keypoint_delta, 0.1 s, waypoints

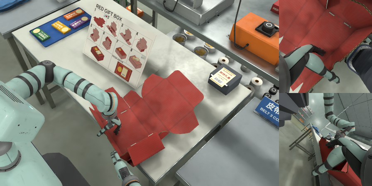R -100 1032 449, -22 80 55, -35 -59 72, 81, tips 13 -10 103, 18 89 104, 5 90 105. L -149 1029 595, -49 81 -31, -69 -58 -43, 81, tips 13 10 103, 18 -87 105, 3 -86 105. Base. Camera 1870, -1 78 62, 100 1 0

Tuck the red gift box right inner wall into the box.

R519495513503500500507500503t500500501i500500500m497499500 L499506500498495499496499497t500500501i500496498m500491500 B500501499
